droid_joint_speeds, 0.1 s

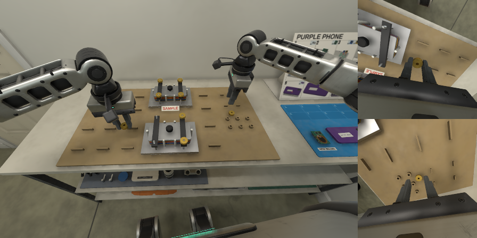R joints 74 51 -74 87 80 -92 -41, 496 -293 107, 0 0 -100, 97 -25 0, 33. L joints 75 36 -78 106 79 -97 68, 418 122 116, 1 0 -100, 1 100 0, 24. Torso joints 365. Base. Head -10 50. Camera 116 -13 474, 63 -11 -76, -17 -99 0

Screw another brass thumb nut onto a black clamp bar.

[0.00, 0.00, 0.00, 0.00, 0.00, 0.00, 0.00, 0.70, -0.08, -0.36, 0.06, 0.18, -0.08, -0.18, 2.13, 1.00, -0.001, 0.000, 0.000, 0.00, 0.00, 0.00]
